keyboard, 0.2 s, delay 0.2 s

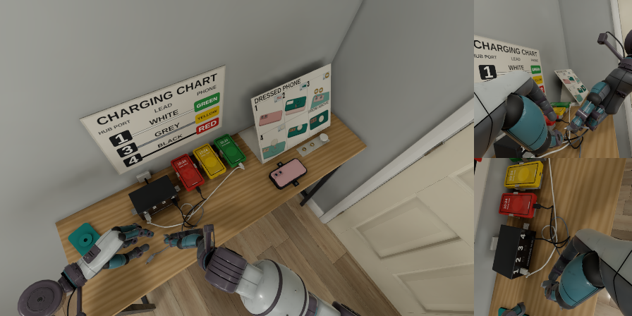R -131 811 172, -92 38 10, 38 76 53, 0, tips 21 45 153, 24 73 154, 9 56 79. L -204 777 157, 63 71 32, -25 58 -78, 9, tips 21 -37 154, 24 -79 155, 8 -54 92. Base. Camera 926, 8 86 51, 100 -9 0

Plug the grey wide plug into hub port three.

R> d25 f2 w9 i6 e2 l5 L> d1 f5 s7 k5 q5
